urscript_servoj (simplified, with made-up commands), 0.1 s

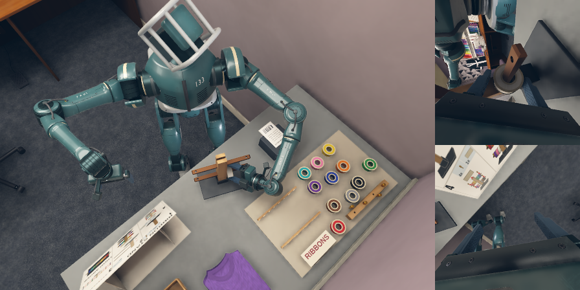R joints 127 61 -111 101 -71 98 -141, 433 -319 222, 0 0 -100, 0 -100 0, 110. L joints 87 39 -107 72 -21 90 140, 425 127 90, -61 -68 -40, 50 6 -86, 68. Torso joints 412. Base. Camera 821 12 1274, -41 7 -91, 19 98 -1
right: servoj([2.2096, 1.0563, -1.9349, 1.7667, -1.2344, 1.7085, -2.4637])
right: rq_move(0)
left: servoj([1.5221, 0.6781, -1.8737, 1.2629, -0.3667, 1.5712, 2.4405])
left: rq_move(97)
set_torso([0.412])
set_base([0.000, 0.000, 0.0000])

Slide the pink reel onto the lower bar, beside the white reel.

left: servoj([1.5235, 0.6753, -1.8724, 1.2461, -0.3656, 1.5858, 2.4379])
set_base([0.000, 0.000, -0.0003])
